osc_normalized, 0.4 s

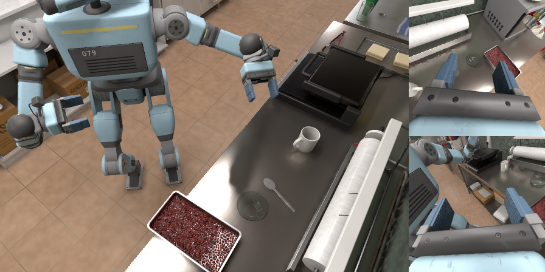R 465 -54 378, -29 95 -7, 96 29 -5, 94. L 525 521 422, 90 5 -43, 9 -99 6, 65. Camera 1101 253 1023, -59 8 -80, 15 99 0

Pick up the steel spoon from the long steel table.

[0.000, 0.000, 0.000, 0.000, 0.000, 0.000, -1.00, 0.307, 0.190, -0.488, -0.070, 0.287, 0.138, -0.38]
